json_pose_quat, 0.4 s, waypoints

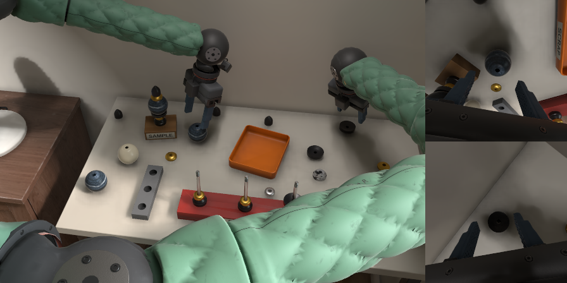R 922 -521 65, 29 -18 -94, -52 -85 0, 59. L 776 -116 87, -20 17 -97, -63 -78 0, 70. Base. Camera -78 -430 913, 67 21 -71, 28 -96 -2
{"right": {"position": [0.922, -0.521, 0.065], "rotation": [0.047, 0.948, -0.267, 0.166], "gripper": 0.059}, "left": {"position": [0.776, -0.116, 0.087], "rotation": [0.045, -0.934, 0.332, 0.124], "gripper": 0.070}, "base": [0.000, 0.000, 0.000]}

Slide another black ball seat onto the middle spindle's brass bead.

{"right": {"position": [0.919, -0.520, 0.021], "rotation": [0.048, 0.948, -0.267, 0.167]}}
